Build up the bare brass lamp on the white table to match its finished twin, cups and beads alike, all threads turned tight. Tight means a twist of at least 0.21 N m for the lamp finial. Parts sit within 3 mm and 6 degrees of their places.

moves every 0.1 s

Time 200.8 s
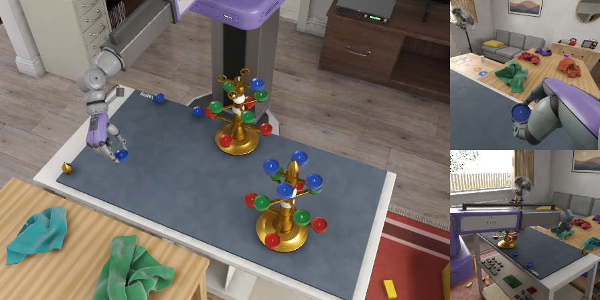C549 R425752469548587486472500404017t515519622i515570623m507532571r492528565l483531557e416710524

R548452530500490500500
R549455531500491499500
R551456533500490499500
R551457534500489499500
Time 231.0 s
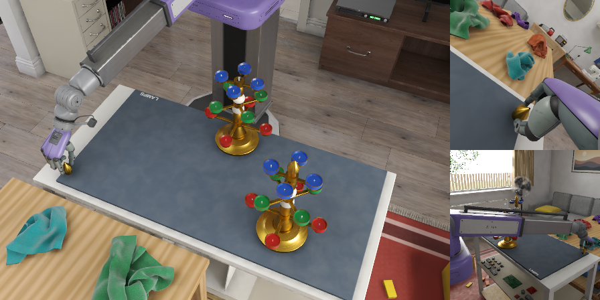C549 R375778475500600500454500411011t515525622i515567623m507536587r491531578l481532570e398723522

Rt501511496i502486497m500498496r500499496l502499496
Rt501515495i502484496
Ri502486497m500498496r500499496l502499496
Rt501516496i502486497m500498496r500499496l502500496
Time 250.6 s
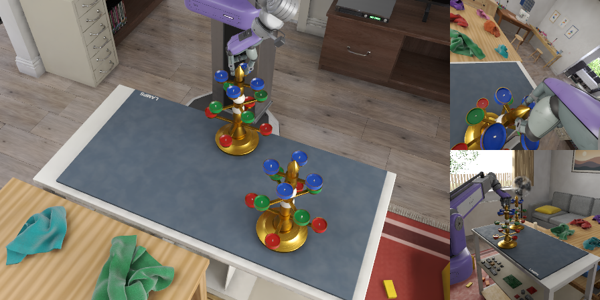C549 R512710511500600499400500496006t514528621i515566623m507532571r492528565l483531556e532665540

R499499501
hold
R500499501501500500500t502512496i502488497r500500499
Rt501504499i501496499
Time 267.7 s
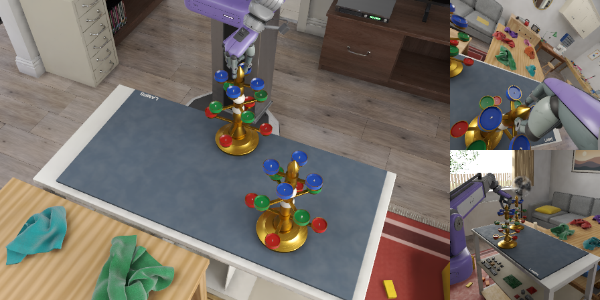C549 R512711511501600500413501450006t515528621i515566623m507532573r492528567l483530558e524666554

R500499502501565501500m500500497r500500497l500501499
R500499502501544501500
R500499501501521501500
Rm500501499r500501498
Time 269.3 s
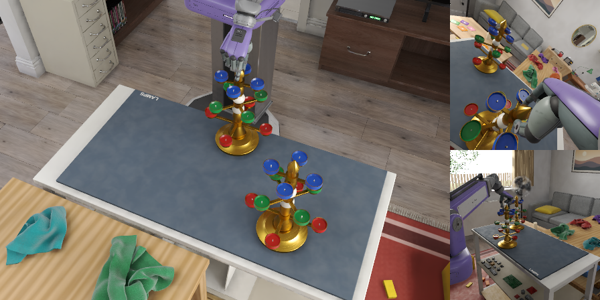C549 R512711511499600502473502404014t515523622i515572623m507533570r492529565l483531557e514667561

R499498501499431499500m500500506r499500503l500500506
R498498501498431498500m500501506r499501506l500500505
R498498501499430498500m500502510l500501509
R499499501499431498500m500501505r500501503l500500505
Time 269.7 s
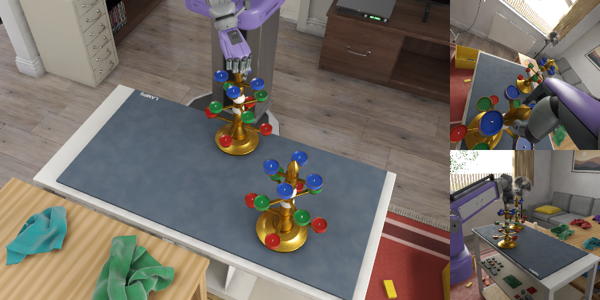C549 R512711511499600501558502418015t515523622i515573623m507534579r492530571l482531563e496666558

R499499500499435498500m500501503r500501503l500500503
R499498500499456498500m500501503r500501503l500500505
R498498500500479499500r500501503
Rm499501503r500501503
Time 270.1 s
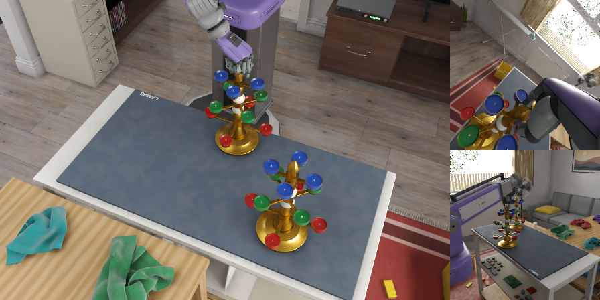C549 R512711511500600500590500456016t515523622i515573623m507535582r492531576l482531568e487666545

Rm499501503r500500502l500501502
Rm500501503r499500502l500501502
Rt500503501i500495500m500501504l500501502
Rt500504501i500494500
R500499501500501500500t499504500i500494499
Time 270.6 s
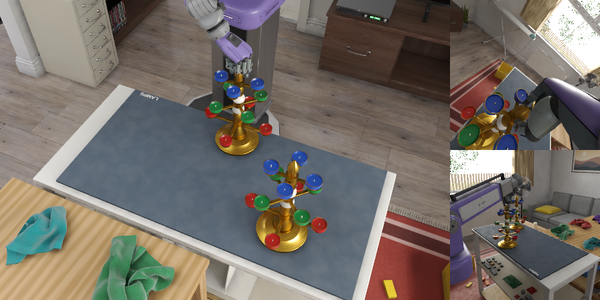C549 R512711511500600500590500456012t515525622i515569623m506536587r491531578l482532570e487666544

R500499501500502500500t500505500i501496500
R499499501500502500500t500505498i500495499m500500499
R499499501500502500500t501512496i501489498m500499496r501499496l501500498
R499499501500515500500t502518494i503482496m500498496l502499496
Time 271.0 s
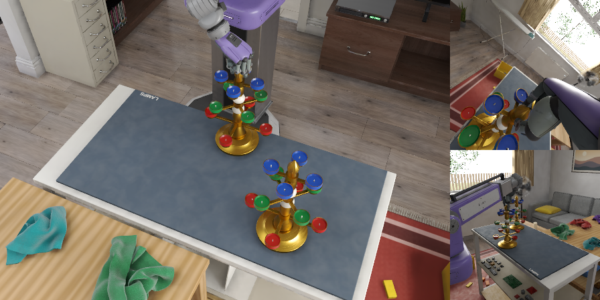C549 R512711511500600500589500454009t515527622i515567623m506536586r491531578l482532570e487666545

R500499501500538500500t502518494i503481496m500498496r500499496
R500499502500558500500m500498496r500499496l502500496
R499499502500567500500m500498496r500499496l502500496
R499499502499568500500t504517495i502484496m500499496r500499496l501500496
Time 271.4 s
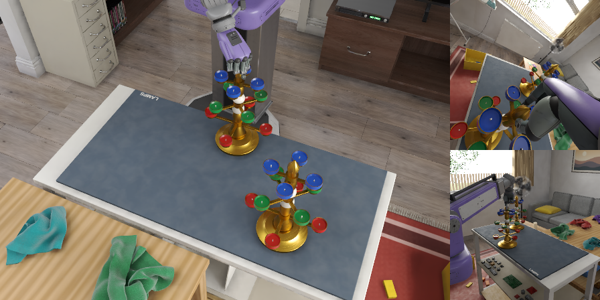C549 R512711511500600501557501418007t513527622i516565623m506534581r492530574l483531565e495666557

R499499502499568501500t505515495i502485496m501499496r500499496l501499496
R499499502499569501500i501487497m501499496r500499496l500499496
R499499502500569501500t504514496m500499496r500499496l500500497
R500499502500569501500m500499496r500499496
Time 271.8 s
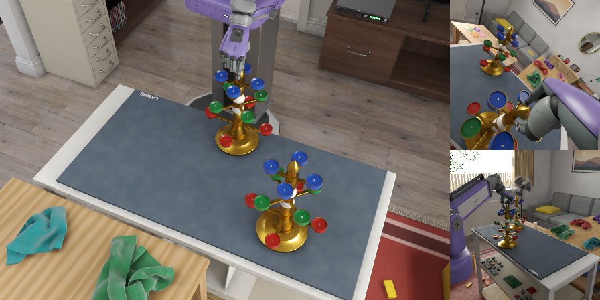C549 R512711511501600501463501407006t515528622i515566623m507532576r492529568l483530559e513667562

R500499501500569501500t503514495i502484496m500500496r500500496l500501498
R500499501500570501500t503516495i503482496r500500496
R499499501501569501500i503481496m500500497
R500499501501556501500m500500497r500500497
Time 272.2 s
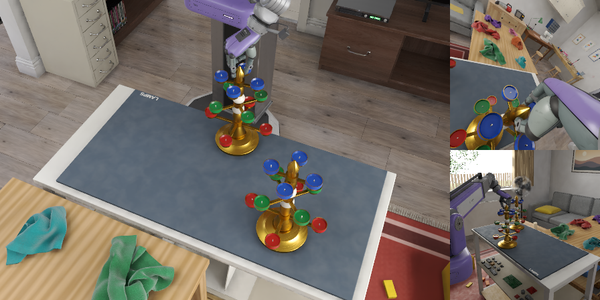C549 R512711511501600499405501470006t515528622i516566623m507532572r492529565l483531557e529666547

R500499501501532501500
Ri502484496
R500499501t504515496i502486497
R500499501501500500500t503514496
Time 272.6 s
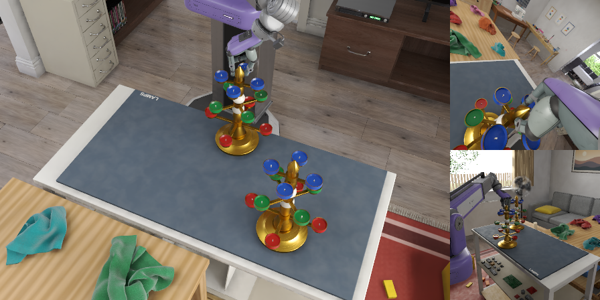C549 R512711511500600499400500498007t515527622i516566623m507532570r492528564l483531556e532666540

Rt502510497i501490498
R500499501501499500500t501504499i500497499r500500499
R500499501501495500500t499500500i499500500r500500501
R500499501500474500500t500499500i500501500r499500500
R500499501500451499500r500500499
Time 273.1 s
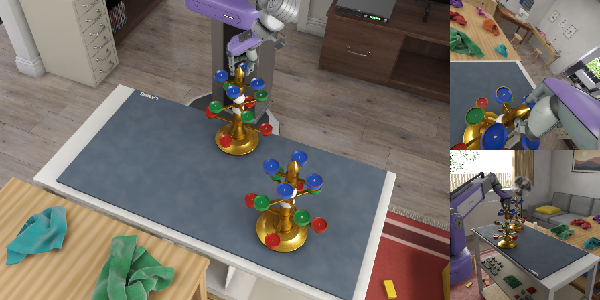C549 R512711511500600500400500494008t515526622i515567623m507532570r492528565l483531556e531666542

R500499502500436499500t500499500i501500500r500500499
R500499501500431500500t500497500i500502500
R500500501499431500500t500496500i500505500m500500504r500500503l500500503
R500499501499430499500t500497500m500501506r500499505l500500505
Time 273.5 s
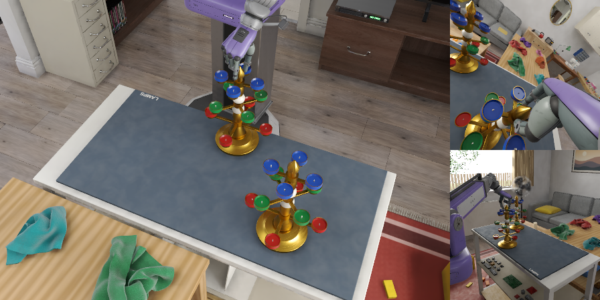C549 R512711511500600502443501418013t515524622i516571623m507532570r492528565l483531557e519666559

R499499501499431499500m499502512r499502509l500501510
R498498501499431499500i499500500m499503508r499502507l500500506
R498499501498431499500m500501504
R499498501499431498500m500501503r500501503l500501502
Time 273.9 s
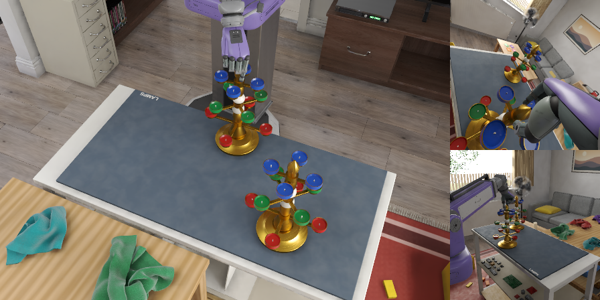C549 R512711511499600502527502404016t515522622i515573623m506534581r491530574l482531565e500667561

R499499501499430498500m500501503r500501503l500501502
R499498500500435498500r500501503l500501502
R498498500500454498500m500501503l500501504
Rm500501503
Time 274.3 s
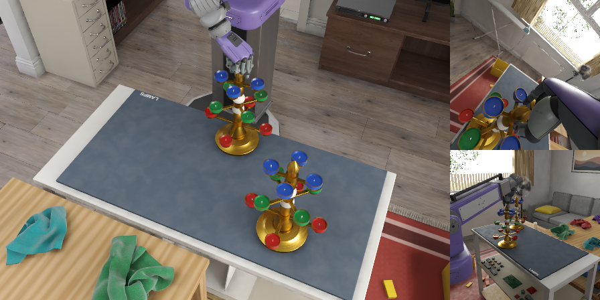C549 R512711511499600500588501452017t515522622i515573623m507535584r491531577l482532568e488666546

Rl500500503
Rm500501502
hold
Rt500504500i500494500
Rt500505500i501493500
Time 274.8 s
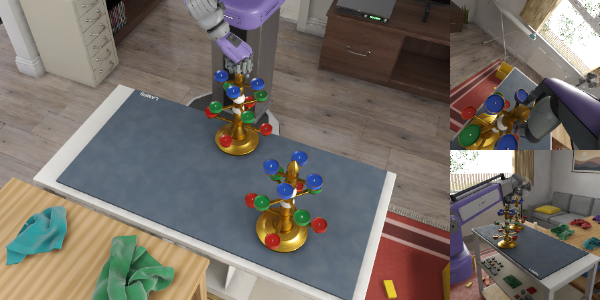C549 R512711511500600501590500456016t515523622i515571623m507536587r491531578l482532570e487666544

R500499501500501500500t500505500i501493500
R500499501500502500500t500504500
R500499501499502500500t500504499i500495499
R499499501499502500500t501511497i501489498m500499497r500499496l501500498
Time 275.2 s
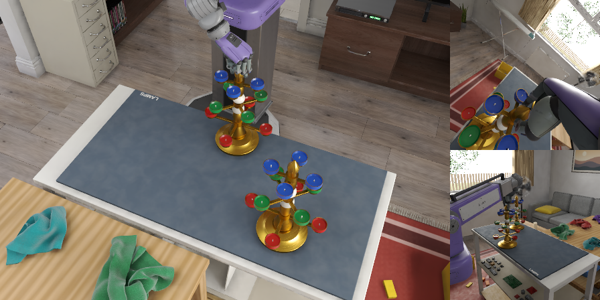C549 R512711511500600501589500455011t515526622i515567623m507536587r491531578l482532570e487666545

R499500501500515500500t502517494i503482496m500498496l501499496
R499500501500538500500t502518494i503482496m500498496r500499496l502499496
R499499502500558500500t502518494i503481495m500498496r500499496l502499496
R499499502500566500500m500498496r500499496l501499496
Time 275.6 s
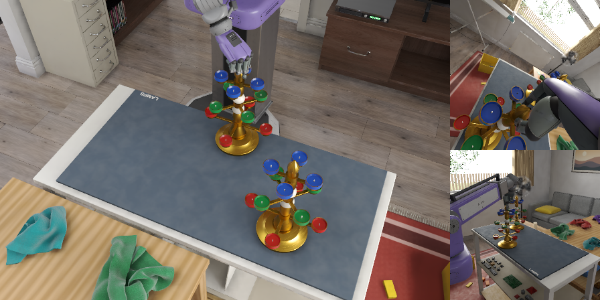C549 R512711511500600501572501431008t515527622i516566623m507535583r492530575l483531566e492666554

R499499501500567501500m500499496r500499496l501499496
R499499501499569501500m500499496r500499496l501499496
R499499501499569501500t504517494m500499496r500499496
R499499502499569501500m500499496r500499496l500500498
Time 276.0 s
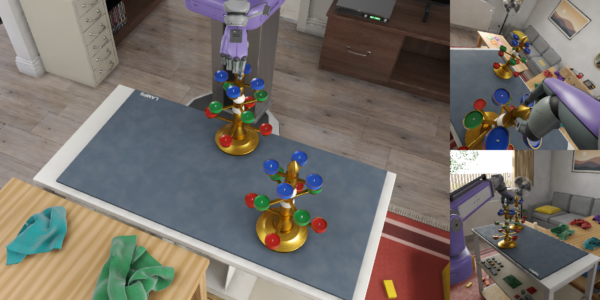C549 R512711511501600501484501401007t514528622i516566623m507533577r492529570l484530560e508667563

R499499502500569501500m500499496r500499496
R500499501500569501500m500499496r500499496l500501499
R500499501501569501500
R500499501501569501500m500500497r500500497l500501499
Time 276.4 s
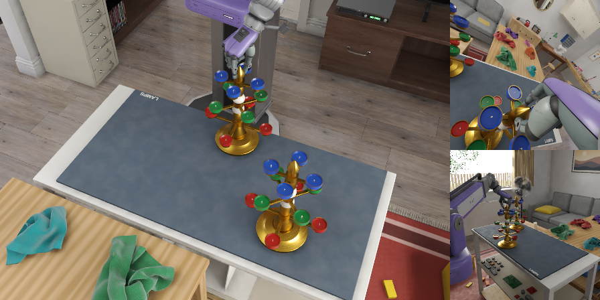C549 R512711511501600500414501449006t515528621i516566623m507532573r492528567l483530558e526666552

R500499501501557501500
R500499501501533501500
hold
R500499502501502500500m500501499r500501498
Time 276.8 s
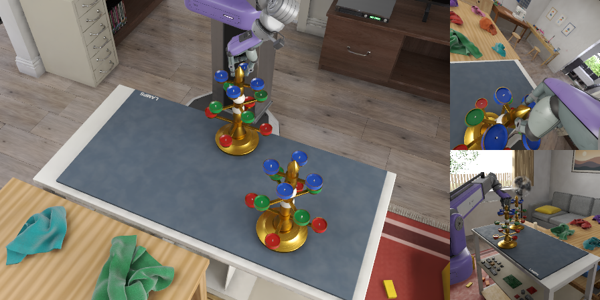C549 R512711511500600499400500497006t515528621i516566623m507532571r492528565l483531557e532666540

hold
Rt503513496i501486497
R500499501t500504499i500495499m500499500r500499500
R500499501500495500500t499500500i500501500m500499501r500499501
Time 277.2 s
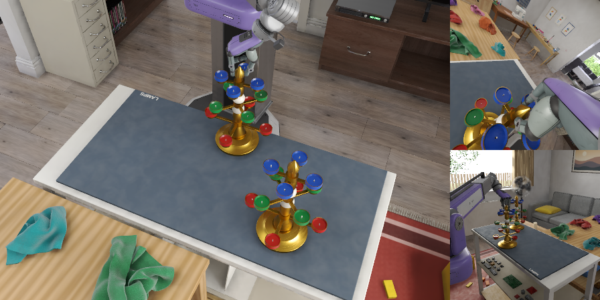C549 R512711511500600500400500497007t516528622i516567623m507533570r492528565l483531557e532666539

R499499501500474500500t499499500
R499499501500451499500t500499500
R499499502500436499500t500499500i501500500
R500499502500431500500t500497500i501502500
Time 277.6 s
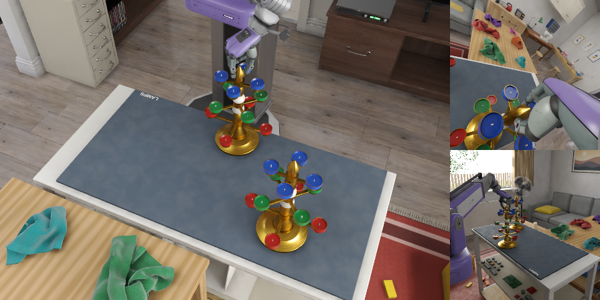C549 R512711511501600501413501450009t515526622i516569623m507532571r492528566l483531557e526666551

R500499501499431500500i500502500
R500499501499431499500i500502500
R499499501499430499500m500500501
R499499501498430499500t500499500i499501500m500501503r500500503l499501504
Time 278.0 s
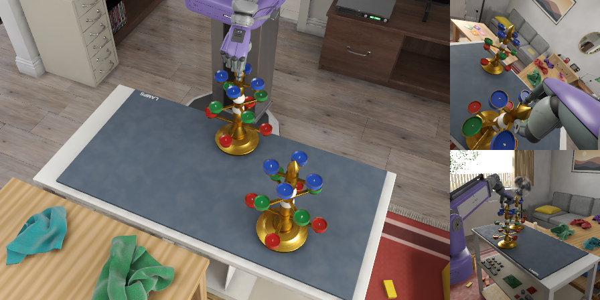C549 R513711511500600502484502401013t515524622i516571623m507532571r492528566l483531557e509667562

R498498501498430499500m500502509r499502507l500500505
R499498500499431498500i499501500r499502507l500501509
R499498500499431498500r499502507l500501507
R499499500500435498500m500501503r500502505
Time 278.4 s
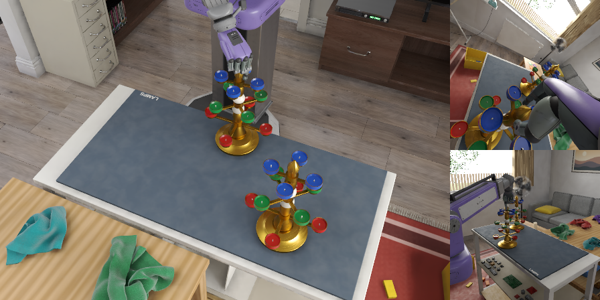C549 R513711511499600501566501425015t515523622i515572623m507534580r492530574l483532565e492666554

R498498501499455498500m500501503r500501503
R498498501500478499500m500501503r500501502l500501502
R499499502500494499500m499501503l500500504
Rm499501503
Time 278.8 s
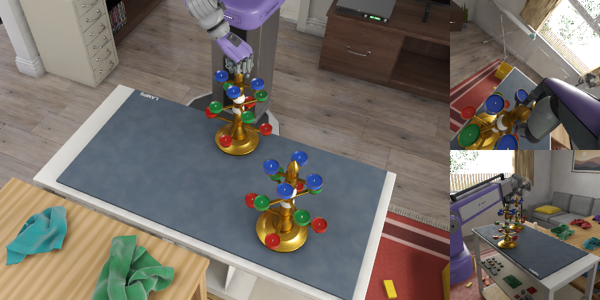C549 R512711511500600500590500457015t515523622i515572623m507535583r492531578l482532569e487666545

Rm500501503l500500502
Rt500503500i500497500m500501503
R499499501501501500500t500504500i500495500m500501502
R499499500500502500500i500495500
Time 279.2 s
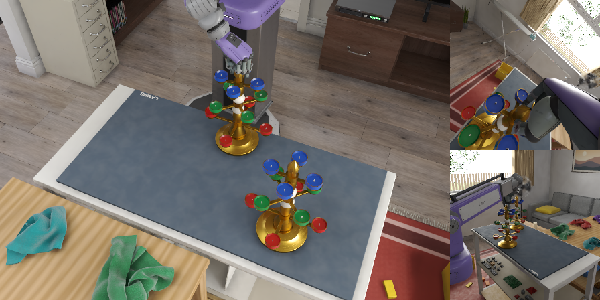C549 R512711511500600500590500457014t515524622i515571623m506536586r491531578l482532570e487666545

R499499500500502500500t500504500i500495499
R500499501500502500500t500502500
R500499501500502500500t501508498i501490499m500499497r500499497l501500499
R500499501500509500500t501515495i502484497m500498496r500499496l501499496
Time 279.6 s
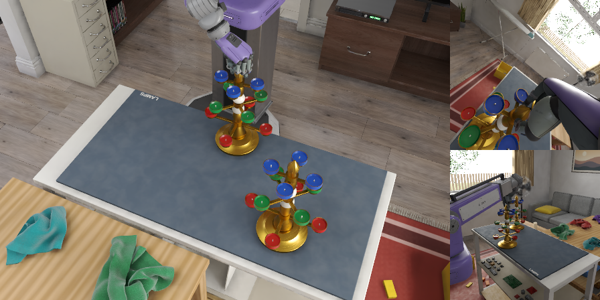C549 R512711511500600500589500454011t515526622i515567623m506536587r491531578l482532570e487666545

R499499501500523500500t502518494i503482496m500498496r500499496
R499499501500534500500t502519494i503482496m500498496r500499496l501499496
R499499501500540500500m500498496r500499496l502500496
R499499501499541500500t503519494i502482495m500499496r500499496
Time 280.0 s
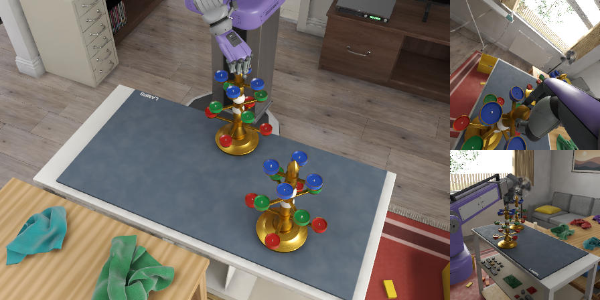C549 R512711511500600501567500425007t514527622i517565623m506533581r492530573l483531564e491667553

R499499502499541501500t503518495i501483496m501499496r500499496l501500496
R499499502499541501500t504516495i501485496m501499496r500499496l500499496
R499499501500541500500t504517495i502484496m500499496r500499496l500499496
R499499501500541500500t504515495m500499496r500499496l500500497
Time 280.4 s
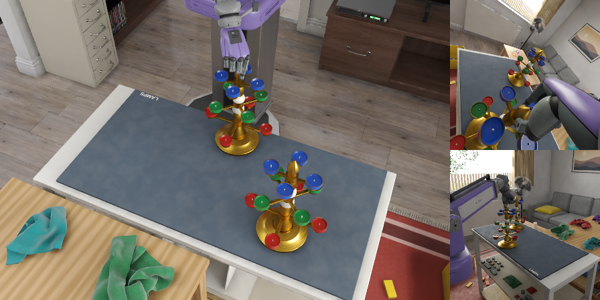C549 R512711511500600501520500402006t514528622i515566623m507532576r492529569l484530559e501667562

R499499501500541500500t504517495i502483496m500499496r500500496
R499499501500541501500t504518494i502482495m500500497r500500496
R499499501500542501500t505518494i502481495m500500497
R499499502500542501500m500501498r500500497
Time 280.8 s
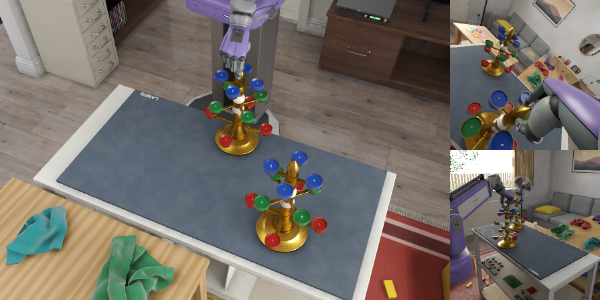C549 R512711511501600500468501405006t513528622i515566623m507532572r492528566l483531557e512667562

R499499502500541501500m500501498
R499499502500536501500
R499499502500526500500r500501498
R499499501500499500500
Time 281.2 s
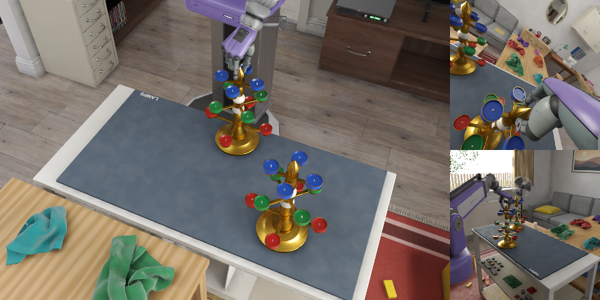C549 R512711511500600500430500429006t513528622i515566623m507533570r492528565l483531557e522667557

hold
hold
hold
hold
R499498501500499500500t504517495i502483496
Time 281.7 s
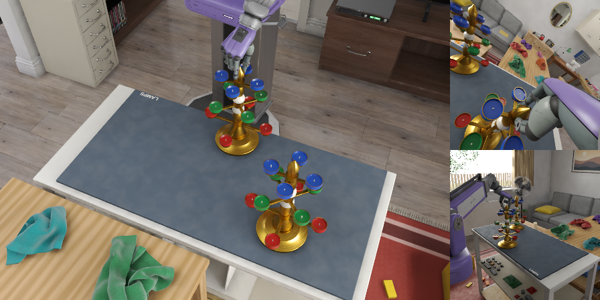C549 R512711511500600500436500423007t515528622i515566623m507533570r492529564l483531557e520667558

R499498501500495500500t502508498i501492499r500500499
R499498501500479500500t500499500i500501500r500500501l501500500
R499499501500461500500r499500500l500500499
R499499501500448500500i500501500r500500499l499500500
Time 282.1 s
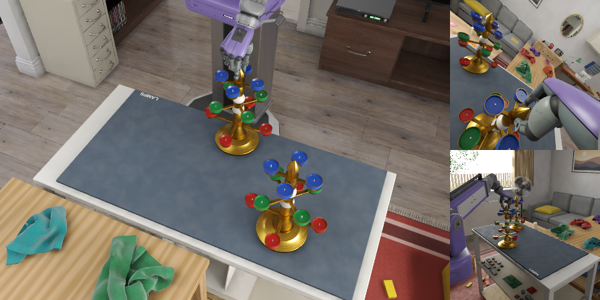C549 R512711511500600501456500410009t515526622i515567623m507533570r492529565l483531556e515667561

R500499501500444499500t499499500r500500499l500500501
R500499501499443499500t499498500i500502500l500500501
R499499501499443499500t499496500i500503500
R499499501499443499500t500497500i500503500
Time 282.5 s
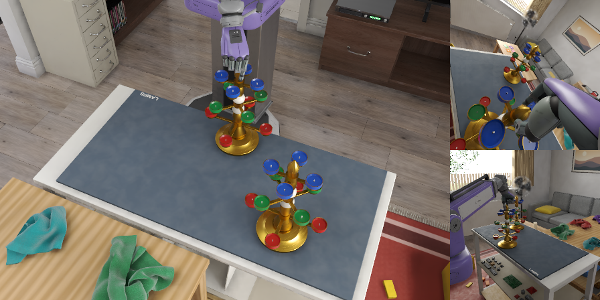C549 R512711511499600500526501403012t514524622i515569623m507533570r492529564l483531557e500667561

R499499500500444499500m500500504r500500503l500500502
R499499500500444499500m500501506l500500508
R499498501500447499500i500501500m499502511r499501509l500500506
R499498501500462499500m499501506l500501508
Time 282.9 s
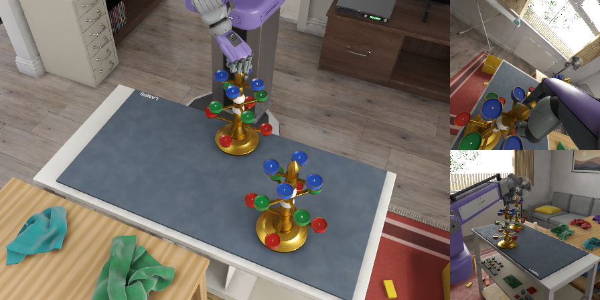C549 R512711511499600500582500443015t515522622i515572623m507534577r492529569l482530562e488666549

Ri500501500m500501503r499501504
Rm500501503r500501503l500502504
Rr500501503l500501502
Rm500501503r500501503l500501502
Rm500501503l500501502
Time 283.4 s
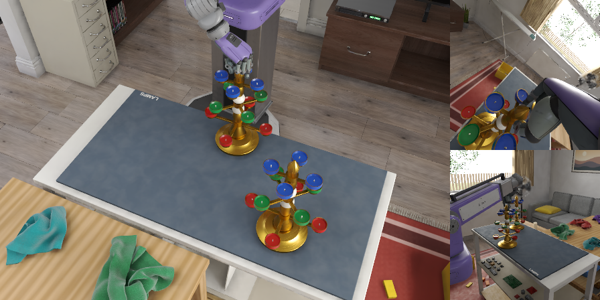C549 R512711511500600500590500457016t515522622i515572623m506535582r492531576l482532567e487666544

Rm500501503l500500503
Rm500501503
hold
R498494499t501498500i500502500m500500502
R496484496499500500500t501495500i500506500
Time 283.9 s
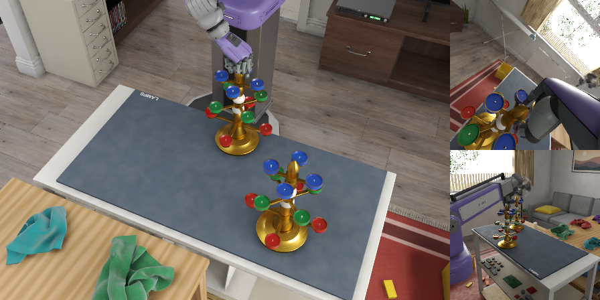C549 R512710510500600500590500457019t515521622i515574623m507536587r492531578l482532570e487666544

R494477488495501502500t500491500i500509500
R492477478489502505500t500492500i500508500
R491490474487503507500
R491508476490502505500
